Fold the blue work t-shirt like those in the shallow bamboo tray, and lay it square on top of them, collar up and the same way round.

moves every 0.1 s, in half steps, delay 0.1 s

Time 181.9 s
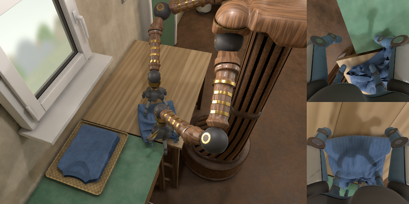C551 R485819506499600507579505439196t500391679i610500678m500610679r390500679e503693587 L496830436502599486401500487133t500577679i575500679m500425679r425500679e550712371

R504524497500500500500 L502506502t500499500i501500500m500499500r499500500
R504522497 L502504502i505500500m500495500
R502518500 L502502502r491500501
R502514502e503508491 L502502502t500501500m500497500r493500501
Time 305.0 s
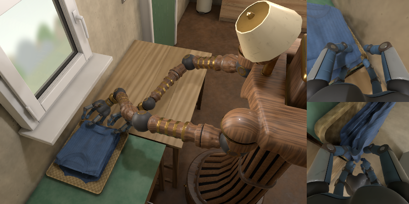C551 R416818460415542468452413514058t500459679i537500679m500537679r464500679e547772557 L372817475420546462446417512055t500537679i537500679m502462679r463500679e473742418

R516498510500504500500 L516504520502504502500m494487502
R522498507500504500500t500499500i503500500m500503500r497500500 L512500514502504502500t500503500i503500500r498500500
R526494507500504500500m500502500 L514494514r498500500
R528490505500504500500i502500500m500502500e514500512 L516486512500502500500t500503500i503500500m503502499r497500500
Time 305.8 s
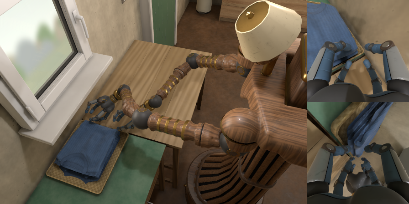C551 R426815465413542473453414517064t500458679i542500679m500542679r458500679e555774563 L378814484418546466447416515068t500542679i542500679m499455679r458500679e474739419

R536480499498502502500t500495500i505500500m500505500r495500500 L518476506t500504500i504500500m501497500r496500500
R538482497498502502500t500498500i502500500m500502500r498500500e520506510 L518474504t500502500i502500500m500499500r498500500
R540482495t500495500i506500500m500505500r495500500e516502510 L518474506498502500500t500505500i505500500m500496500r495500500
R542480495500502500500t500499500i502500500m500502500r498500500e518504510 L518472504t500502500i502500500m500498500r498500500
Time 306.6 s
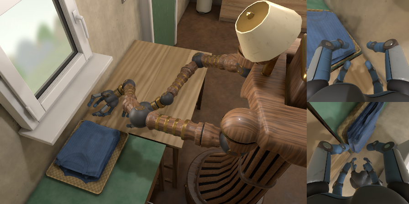C551 R444807465412541475454414521081t500449679i550500679m500550679r450500679e566777568 L385804487416544468449416519081t500550679i550500679m500450679r450500679e471732416

R550476489498502500500t500494500i507500500m500507500r493500500 L518468498t500507500i507500500m500493500r493500500e498480500
R546478489 L516468496498500500500
R530486491 L510478496
L504492498
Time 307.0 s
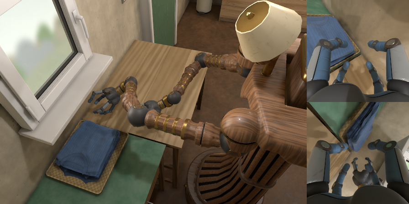C551 R454802464412540475455414522092t500444679i556500679m500556679r444500679e571779569 L389797487415543469450416521093t500556679i556500679m500444679r444500679e470726414

hold
hold
L502498496
hold
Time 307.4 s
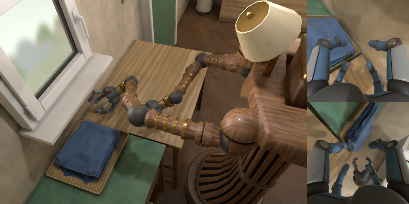C551 R455802464412540476455414522095t500443679i558500679m500558679r442500679e571779569 L389796487415543468450416521096t500558679i558500679m500442679r442500679e470726414

L508494490502500500500t500503500i503500500m500497500r497500500
L517488476504498498500
L521484464506496498500t500504500i504500500m500496500r496500500
L523484459508494496500t500503500i503500500m500497500r497500500
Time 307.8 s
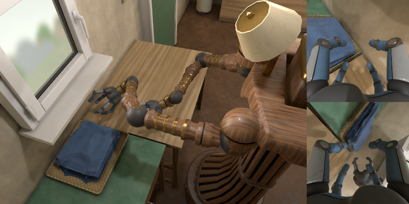C551 R455802464412540475455414522095t500443679i558500679m500558679r442500679e571779569 L391795485416544469449416520100t500560679i560500679m500441679r440500679e469725411

L521488454508494494500t500504500i504500500m500496500r496500500
L519488452508492494500t500504500i504500500m500496500r496500500
L517488450510492494500t500504500i504500500m500496500r496500500
L517490448512492494500t500504500i505500500m500495500r495500500e487486452
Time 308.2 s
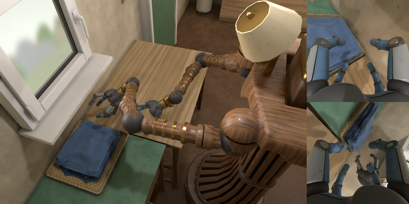C551 R455802463412540475455414522095t500443679i558500679m500558679r442500679e571779569 L396792476419548468446417512108t500564679i563500679m500437679r437500679e465721401

L515490444512490494500t500504500e489488450
L513492444512490494500t500505500i505500500m500495500r495500500
L513494442512490492500i504500500m500496500r496500500
L511496440512490492500t500505500i506500500m500494500r494500500
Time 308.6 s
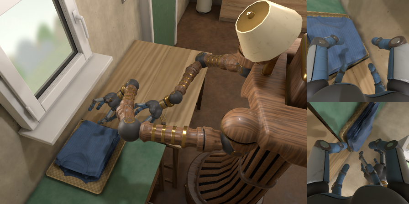C551 R455801463412540475455414522095t500443679i558500679m500558679r442500679e571779569 L399791464423555468442419501118t500569679i568500679m500432679r432500679e462719388

R502498498 L509496436514490492500
L508498432516488490500t500505500i506500500m500494500r494500500
L506498424518486490500t500504500
L504498418520486488500t500505500i505500500m500494500r495500500e502506412
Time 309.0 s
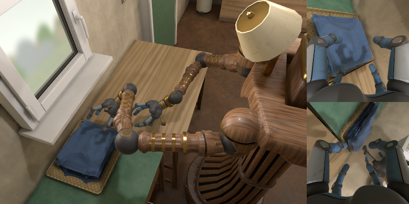C551 R455802463412540475455414522095t500443679i558500679m500558679r442500679e571779569 L401790451429563469437423488128t500574679i574500679m500426679r426500679e461719372

L504500410522484488500t500504500i505500500r495500500e508504406
L502500406522482486500t500505500i506500500m500495500r494500500
L498500404524482485500t500505500m500495500
L496500402526482485500t500506499i505500499m500494499r495500499
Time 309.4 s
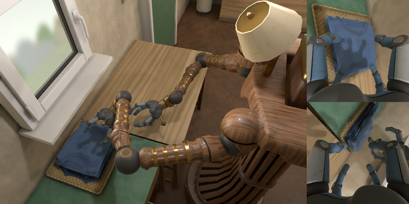C551 R455802463412540475455414522095t500443679i558500679m500558679r442500679e571779569 L402791432439574472433433469140t500580679i580500679m500421679r420500679e463720350

L494502402526482485500i504500499r496500499
L492502406524484485500t500505500i506500500m500495500r494500500e534518411
L490502412522484488500i504500500m500497500r496500500e536518419
L486502418520486490500t500505500i506500500m500495500r494500500e534518431
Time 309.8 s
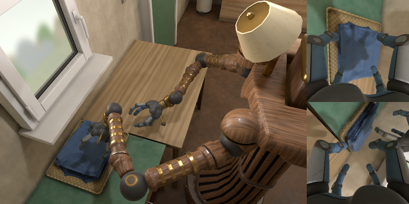C551 R455802463412540475455414522095t500443679i558500679m500558679r442500679e571779569 L401792411451585480432449448152t500586678i585500679m500415679r415500679e471724327

L484504424518486490500t500502500i502500500m500497500r498500500
L484502430518488490500t500505500i506500500m500494500r494500500
L483502434516488490500t500503500i503500500m500497500r497500500
L483502436516488492500t500506500i506500500m500494500r494500500
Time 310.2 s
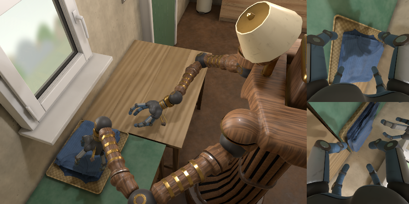C551 R455802463412540476455414522095t500443679i558500679m500558679r442500679e571779569 L397793394460591489434463435161t500590679i590500679m500410679r410500679e479728312

L483504440516490492500t500503500i503500500m500497500r497500500
L485504440514490492500t500506500i506500500m500493500r494500500e523514471
L485504440514490494500t500502500i503500500m500497500r497500500e519508476
L485504442514490494500t500506500i506500500m500493500r493500500e518512480
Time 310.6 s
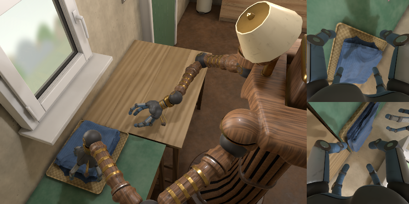C551 R455801463412540476455414522095t500443679i558500679m500558679r442500679e571779569 L393795381467594497437476426172t500596679i596500679m500405679r404500679e485732304

L485506446512490494500t500502500i503500500m500497500r497500500e516522486
L485504448512490494500t500506500i507500500m500494500r494500500e514518488
L487506450512492494500t500503500i503500500m500498500r498500500e512516490
L487504450510492494500t500506500i506500500m500494500r494500500e510512492
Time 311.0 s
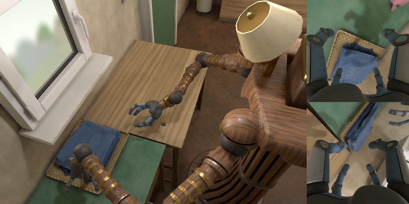C551 R455802463412540476455414522095t500443679i558500679m500558679r442500679e571779569 L390797369473596504442487419184t500601679i602500679m500398679r398500679e489735299

L491504462508494496500t500504500
L496500484
L500498498
L502496502
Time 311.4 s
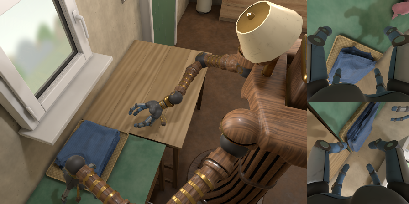C551 R455802463412540476455414522095t500443679i558500679m500558679r442500679e571779569 L387798361476597509445494417196t500608679i608500679m500392679r392500679e491737297

hold
R504498502t500495500i504500500m500504500r496500500 L504496500t500502500i502500500m500498500r498500500
R504498504t500494500i505500500m500505500r495500500 L508496500
R506496512t500496500i504500500m500504500r496500500 L512494498
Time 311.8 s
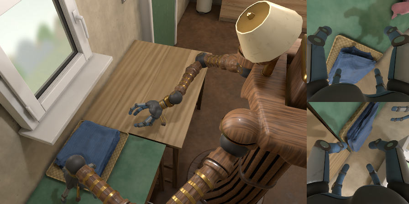C551 R455802463412540476455414522097t500442679i558500679m500558679r442500679e571779569 L387798361476597509445494417196t500608679i608500679m500392679r392500679e492737297

R510492518t500493500i507500500m500507500r493500500 L518490496
R515490526t500496500i504500500m500504500r496500500 L524488493
R517488532t500492500i508500500m500509500r491500500e523482524 L530486493
R519486538t500498500i503500500m500503500r497500500e527476527 L536484491
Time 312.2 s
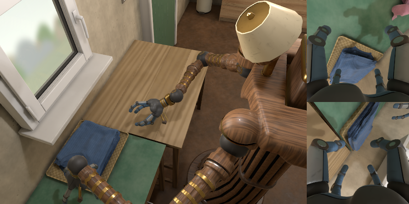C551 R457800467412540475455414522111t500434679i565500679m500565679r435500679e575778572 L390796360475597508445493417196t500610679i610500679m500390679r390500679e494737295

R521484542t500493500i508500500m500508500r492500500e533474529 L540482489
R521484546t500497500i504500500m500503500r496500500e537472529 L542482487
R523484547t500492500i509500500m500509500r491500500e539470529 L544480487
R525484547t500497500i503500500m500503500r497500500e543468531 L544480485
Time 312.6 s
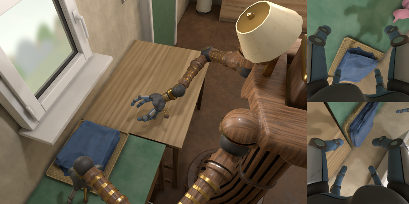C551 R461797475412540476455414522124t500428679i571500679m500571679r428500679e582772578 L398793357475596508445493417196t500610679i610500679m500390679r390500679e499737289

R523484549t500492500i508500500m500508500r492500500e543466529 L546480487
R523484547t500496500i504500500m500504500r496500500e543466527 L546482487
R523484547t500491500i509500500m500509500r491500500e543466525 L544482487
R521484544t500496500i504500500m500504500r496500500e538468521 L540484489
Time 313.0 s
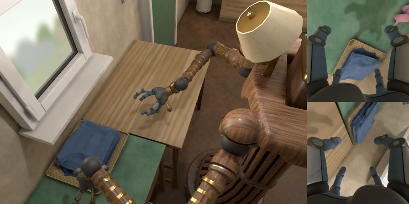C551 R466794486412540475455414522138t500421679i578500679m500578679r422500679e592765585 L408789354475596508445493416196t500610679i610500679m500390679r390500679e506736283

R519486538t500492499i508500499m500509499r492500499e534470519 L536484489
R517488534t500497499i504500499m500504499r496500499e530474515 L530486491
R515490528t500492500i509500500m500509500r492500500e524476511 L524488493
R510492522t500498500i503500500m500502500r497500500e516482508 L520490496
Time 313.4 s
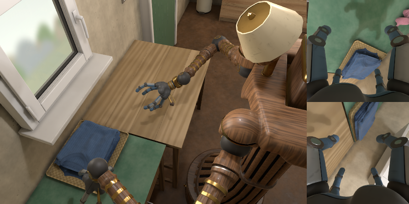C551 R469791494412540475455414522153t500414679i585500679m500586679r414500678e601759589 L415786351475596508445493416196t500610679i610500679m500390679r390500679e512735279

R506496514t500494500i507500500m500507500r493500500e510490504 L514494496
R504498508t500490500i510500500m500510500r490500500e504496502 L508496500
Rt500485500i515500500m500515500r485500500e500498500
Rt500483500i516500500m500516500r483500500
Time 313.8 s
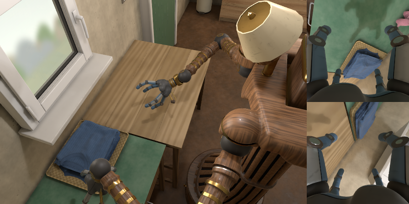C551 R471790497412540475455414522167t500407679i593500679m500593679r407500679e604756590 L418785350475597508445493417196t500610679i610500679m500390679r390500679e514735278

hold
L504498500
hold
Rt500501500
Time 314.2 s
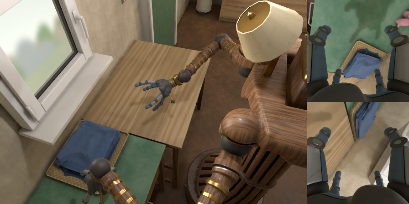C551 R471790497412540476455414522196t500390679i609500679m500609679r390500679e604756590 L418785351475597508445493417196t500610679i610500679m500390679r390500679e514735278

R504498502t500501500 L502498500
hold
R502498502
R502498502
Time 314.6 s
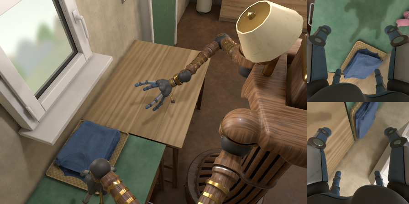C551 R471790497412540476455414522196t500391679i610500679m500609679r390500679e605756590 L418785350475597509445493417196t500610679i610500679m500390679r390500679e514735278

hold
hold
hold
hold
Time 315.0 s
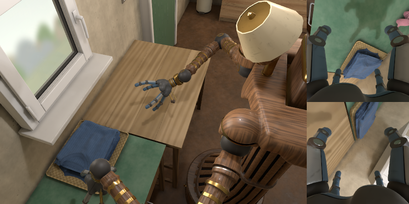C551 R471790498412540476455414522196t500391679i610500679m500609679r390500679e605756590 L418785350475597509445493417196t500610679i610500679m500390679r390500679e514735278

done
